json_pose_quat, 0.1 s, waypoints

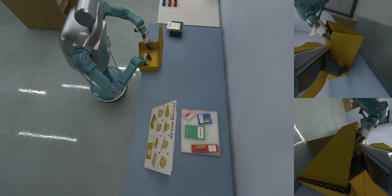R 532 -22 798, 51 7 -85, -6 100 5, 50, tips 14 15 124, 21 80 125, 4 79 126. L 533 153 808, 59 8 -81, -15 99 -1, 20, tips 16 -41 123, 21 -76 125, 4 -74 125. Base. Camera 646 -768 1920, -7 35 -93, 99 13 -3
{"right": {"position": [0.532, -0.022, 0.798], "rotation": [0.267, -0.020, 0.963, 0.033], "gripper": 0.050, "thumb": [0.014, 0.015, 0.124], "index": [0.021, 0.080, 0.125], "middle": [0.004, 0.079, 0.126]}, "left": {"position": [0.533, 0.153, 0.808], "rotation": [0.311, -0.072, 0.948, 0.017], "gripper": 0.020, "thumb": [0.016, -0.041, 0.123], "index": [0.021, -0.076, 0.125], "middle": [0.004, -0.074, 0.125]}, "base": [0.000, 0.000, 0.000]}

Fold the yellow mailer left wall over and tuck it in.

{"right": {"position": [0.532, -0.023, 0.786], "rotation": [0.258, -0.020, 0.965, 0.033], "gripper": 0.052, "thumb": [0.024, 0.013, 0.125], "index": [0.022, 0.079, 0.125], "middle": [0.004, 0.079, 0.125]}, "left": {"position": [0.532, 0.155, 0.808], "rotation": [0.309, -0.071, 0.948, 0.016], "gripper": 0.017, "index": [0.021, -0.077, 0.125]}, "base": [0.000, 0.000, 0.001]}
